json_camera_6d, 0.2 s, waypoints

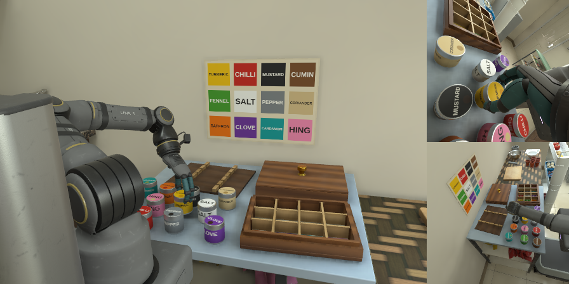R -80 143 919, 3 95 30, 50 25 -83, 44, tips 13 10 104, 18 66 105, 4 67 105. Base. Camera 478, -3 -95 -30
{"arm": {"position": [-0.080, 0.143, 0.919], "rotation": [0.868, -0.176, 0.465, 0.496, 0.250, -0.831], "gripper": 0.044, "thumb": [0.013, 0.010, 0.104], "index": [0.018, 0.066, 0.105], "middle": [0.004, 0.067, 0.105]}, "base": [0.000, 0.000, 0.000]}

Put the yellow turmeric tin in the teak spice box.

{"arm": {"position": [-0.071, 0.095, 0.903], "rotation": [0.864, -0.178, 0.472, 0.503, 0.249, -0.827], "gripper": 0.029, "thumb": [0.013, 0.024, 0.102], "index": [0.017, 0.057, 0.104], "middle": [0.004, 0.060, 0.104]}, "base": [0.001, 0.000, -0.001]}
